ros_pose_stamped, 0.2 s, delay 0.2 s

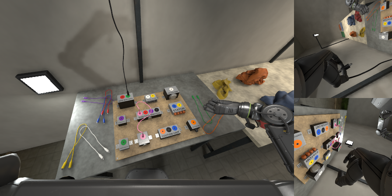R 423 -310 223, 84 19 -50, -22 97 0, 15, tips 14 21 90, 14 60 91, 5 36 62, -8 33 55, -18 33 50. L 482 90 618, 89 1 -45, -1 100 0, 0, tips 15 -30 90, 15 -48 92, 5 -38 53, -8 -36 47, -18 -35 43. Base. Head 0 50. Camera 129 -1 620, 64 0 -77, 0 -100 0
right_pose: {position: {x: 0.4225, y: -0.3098, z: 0.2228}, orientation: {x: -0.099, y: 0.861, z: 0.055, w: 0.496}}
right_gripper: {position: 0.0148}
right_thumb: {thumb_x: 0.0141, thumb_y: 0.0206, thumb_z: 0.0904}
right_index: {index_x: 0.0142, index_y: 0.0596, index_z: 0.0911}
right_middle: {middle_x: 0.0053, middle_y: 0.0364, middle_z: 0.0622}
right_ring: {ring_x: -0.0084, ring_y: 0.0334, ring_z: 0.0555}
right_little: {little_x: -0.0181, little_y: 0.0333, little_z: 0.0498}
left_pose: {position: {x: 0.4821, y: 0.0903, z: 0.6181}, orientation: {x: -0.002, y: 0.852, z: 0.003, w: 0.523}}
left_gripper: {position: 0.0002}
left_thumb: {thumb_x: 0.0147, thumb_y: -0.0302, thumb_z: 0.0903}
left_index: {index_x: 0.0153, index_y: -0.0483, index_z: 0.0916}
left_middle: {middle_x: 0.0055, middle_y: -0.0376, middle_z: 0.0528}
left_ring: {ring_x: -0.0084, ring_y: -0.0362, ring_z: 0.0470}
left_little: {little_x: -0.0184, little_y: -0.0354, little_z: 0.0428}
base: {forward: 0.0000, left: 0.0000, turn_left: 0.000}
head: {pan: 0.001, tilt: 0.873}

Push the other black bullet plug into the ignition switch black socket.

right_pose: {position: {x: 0.4365, y: -0.2184, z: 0.2395}, orientation: {x: -0.186, y: 0.845, z: 0.105, w: 0.490}}
right_gripper: {position: 0.0108}
right_thumb: {thumb_x: 0.0140, thumb_y: 0.0225, thumb_z: 0.0904}
right_index: {index_x: 0.0143, index_y: 0.0538, index_z: 0.0914}
right_middle: {middle_x: 0.0053, middle_y: 0.0364, middle_z: 0.0623}
right_little: {little_x: -0.0175, little_y: 0.0333, little_z: 0.0492}
left_pose: {position: {x: 0.4824, y: 0.0905, z: 0.6180}, orientation: {x: -0.002, y: 0.852, z: 0.003, w: 0.523}}
left_gripper: {position: 0.0000}
left_thumb: {thumb_x: 0.0159, thumb_y: -0.0453, thumb_z: 0.0821}
left_index: {index_x: 0.0191, index_y: -0.0324, index_z: 0.0806}
left_middle: {middle_x: 0.0055, middle_y: -0.0377, middle_z: 0.0531}
left_ring: {ring_x: -0.0086, ring_y: -0.0360, ring_z: 0.0472}
left_little: {little_x: -0.0181, little_y: -0.0355, little_z: 0.0428}
head: {pan: -0.002, tilt: 0.874}
